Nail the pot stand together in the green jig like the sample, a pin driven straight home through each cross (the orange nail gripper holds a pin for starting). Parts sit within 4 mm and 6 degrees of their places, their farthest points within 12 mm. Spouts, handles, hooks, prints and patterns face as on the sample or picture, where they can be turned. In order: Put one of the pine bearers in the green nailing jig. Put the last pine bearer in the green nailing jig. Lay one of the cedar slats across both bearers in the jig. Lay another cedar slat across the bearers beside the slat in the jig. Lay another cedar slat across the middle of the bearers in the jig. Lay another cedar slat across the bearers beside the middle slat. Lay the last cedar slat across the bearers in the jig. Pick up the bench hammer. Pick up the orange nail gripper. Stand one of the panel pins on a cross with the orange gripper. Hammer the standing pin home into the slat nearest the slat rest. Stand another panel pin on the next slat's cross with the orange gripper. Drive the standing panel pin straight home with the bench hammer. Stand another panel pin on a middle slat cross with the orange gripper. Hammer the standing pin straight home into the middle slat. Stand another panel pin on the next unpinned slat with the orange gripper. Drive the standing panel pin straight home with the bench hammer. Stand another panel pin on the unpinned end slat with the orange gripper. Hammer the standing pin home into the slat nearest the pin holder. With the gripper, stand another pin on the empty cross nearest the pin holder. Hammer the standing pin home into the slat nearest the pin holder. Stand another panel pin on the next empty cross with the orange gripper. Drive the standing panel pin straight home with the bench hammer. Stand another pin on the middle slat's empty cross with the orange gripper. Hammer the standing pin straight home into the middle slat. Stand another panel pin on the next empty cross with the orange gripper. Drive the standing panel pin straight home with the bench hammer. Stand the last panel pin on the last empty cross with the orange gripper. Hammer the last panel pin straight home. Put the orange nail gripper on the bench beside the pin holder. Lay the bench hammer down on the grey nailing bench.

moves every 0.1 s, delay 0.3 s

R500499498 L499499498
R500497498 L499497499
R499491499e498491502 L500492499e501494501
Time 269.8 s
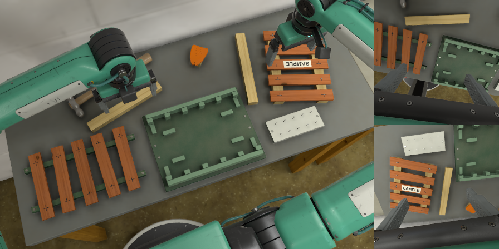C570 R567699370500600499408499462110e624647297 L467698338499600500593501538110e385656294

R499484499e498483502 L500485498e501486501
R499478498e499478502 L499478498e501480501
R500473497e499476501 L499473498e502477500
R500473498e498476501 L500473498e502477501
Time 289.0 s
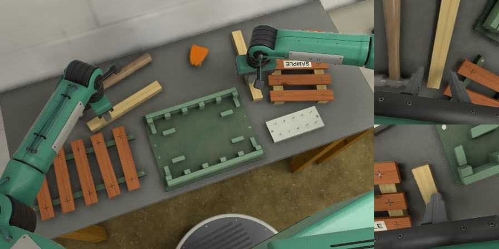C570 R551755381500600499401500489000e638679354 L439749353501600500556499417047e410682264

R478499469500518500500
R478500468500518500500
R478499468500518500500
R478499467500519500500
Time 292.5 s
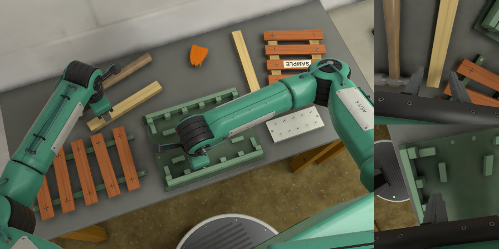C570 R506751317501600500462500593010e591702352 L439749352501600500556500417047e410682264

R523496530500481500500
R523496530500481500500
R523496530500482500500
R523497530500482500500
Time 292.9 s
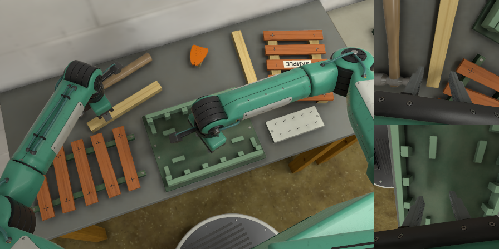C570 R515750329501600500440501580048e603695356 L439749352501600500556500417047e410682264

R522496529501482500500
R522496530501481500500
R523496530500481500500
R523496529500482500500
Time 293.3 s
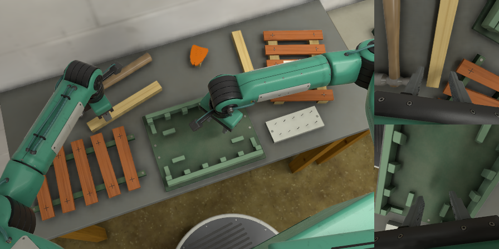C570 R525748342500600499421501561048e615689358 L439749352501600500556500417047e410682264

R523497530500482500500
R522496530500481500500
R522496530500481500500
R523496529500482499500
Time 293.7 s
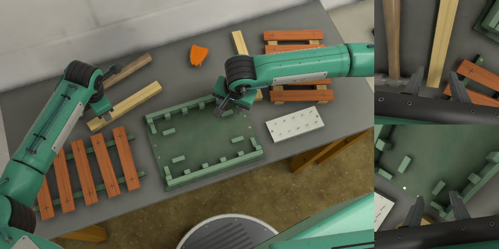C570 R534747355500600500407500538048e626683357 L439749352501600500556500417047e410682264

R522496529501482500500
R522496530501481500500
R522496530500481500500
R521499528500482500500
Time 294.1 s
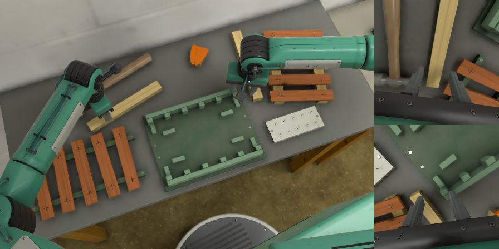C570 R545746370500600500400500508048e636677355 L439749352501600500556500417047e410682264

R520502525500484500500
R513508516501489499500
R506512507501495499500
R502509501
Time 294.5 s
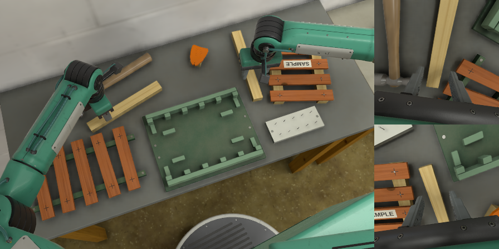C570 R553745381500600499401500484048e641675354 L439749352501600500556500417047e410682264

hold
R500499499
hold
hold
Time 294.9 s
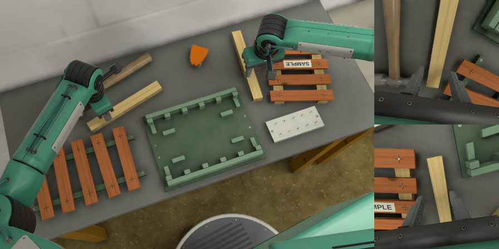C570 R556749384501600500403500477048e642675353 L439749352501600500556500417047e410682264

hold
hold
R499499498e497497502
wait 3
R497507499
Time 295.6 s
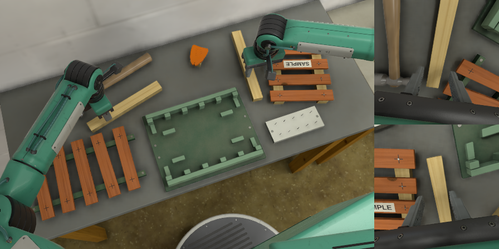C570 R555749384500600500403500477048e642675354 L439749352501600500556500417047e410682264

R495516498500499501500
R495522498
R497522499
R499520499
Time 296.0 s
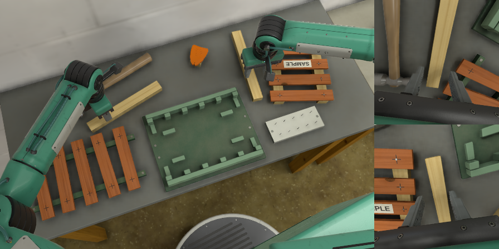C570 R554752384500600500403500477048e641675354 L439749352501600500556500417047e410682264

R501516499
R500509499
R500503499
R500500499
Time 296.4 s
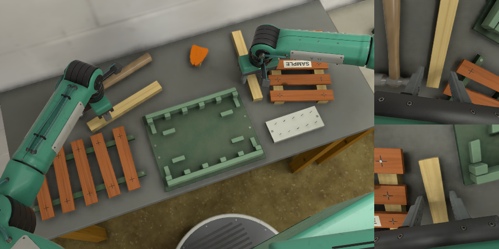C570 R554761384500600500403500476048e638679354 L439749352501600500556500417047e410682264

R500499499500500500460
R500499499500500500460
R500499499500500500460
R500499499500500500490
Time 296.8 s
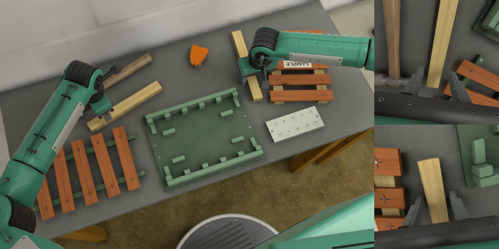C570 R554763384500600500403500476048e638680354 L439749352501600500556500417047e410682264

R500497499500500500490
R500486499500500500490
R500473498
R497461495501502500500
R494458491500505500500
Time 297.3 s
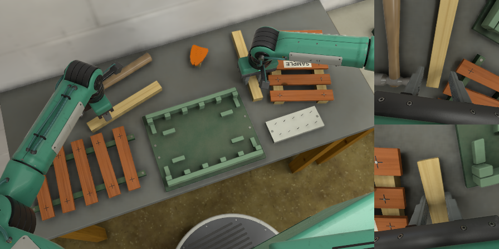C570 R554763384500600499403500476031e638680354 L439749352501600500556500417047e410682264

R488470482500511500500
R482485473500516500500
R478496468500518500500
R477498467500519500500
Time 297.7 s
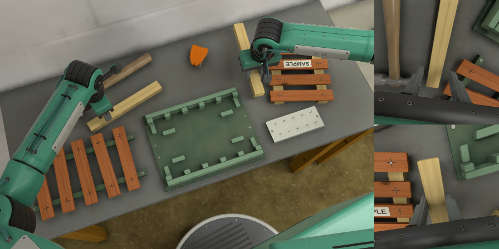C570 R552749383500600500402500480031e640675354 L439749352501600500556500417047e410682264

R477499467500519500500
R478499467500519500500
R477499467500519500500e479506506
R477499467500519500500
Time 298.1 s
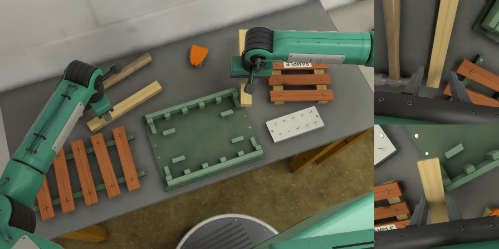C570 R544745371500600500400500505031e635677356 L439749352501600500556499417047e410682264

R478499467500519500500
R478499467500519500500
R478499467500520501500
R478499467500520501500
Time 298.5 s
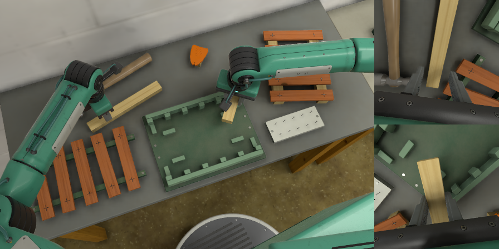C570 R534745357500600500406500533031e627680358 L439749352501600500556500417047e410682264

R478499467500519500500
R478499468500519500500
R477499467500519500500
R478499467500519500500
